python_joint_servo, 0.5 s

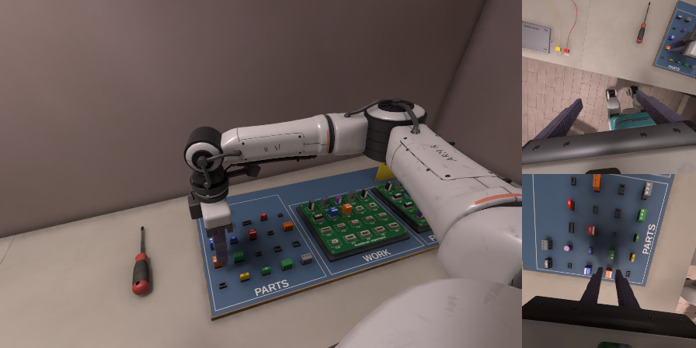R joints 88 49 -95 100 -93 84 -14, 472 -244 65, 1 -1 -100, -91 41 -1, 30. L joints 150 30 -111 98 141 -98 61, 350 130 397, 0 0 -100, 0 -100 0, 128. Torso joints 360. Base. Head -42 34. Camera 135 -59 527, 61 -56 -57, -68 -74 0
right.servo_j([1.536, 0.854, -1.654, 1.746, -1.623, 1.470, -0.248])
right.gripper.move(0.030)
left.servo_j([2.613, 0.530, -1.929, 1.702, 2.458, -1.704, 1.065])
left.gripper.move(0.128)
torso.move(0.360)
base.move(0.000, 0.000, 0.000)
head.move(-0.741, 0.601)

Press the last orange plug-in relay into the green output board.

right.servo_j([1.528, 0.829, -1.652, 1.732, -1.629, 1.462, -0.237])
left.servo_j([2.613, 0.531, -1.929, 1.703, 2.458, -1.703, 1.065])
head.move(-0.740, 0.601)
